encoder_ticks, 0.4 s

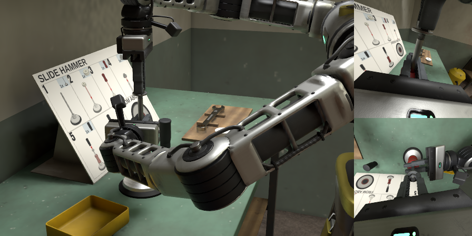R joints 97 8 -85 68 -85 99 -127, 500 -5 253, 0 0 -100, -13 99 0, 18. L joints 58 33 -80 77 -12 42 -108, 501 -24 168, 8 -100 -2, -100 -8 0, 12. Torso joints 472. Base. Camera 176 963 546, 22 -91 -34, -97 -24 -1
3157,2138,1085,2820,1078,3170,607,18,2713,2419,1143,2923,1917,2530,820,12,472,0,0,2048

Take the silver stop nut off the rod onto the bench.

3179,2143,1096,2822,1091,3189,618,8,2722,2428,1137,2935,1908,2519,835,51,471,0,0,2048
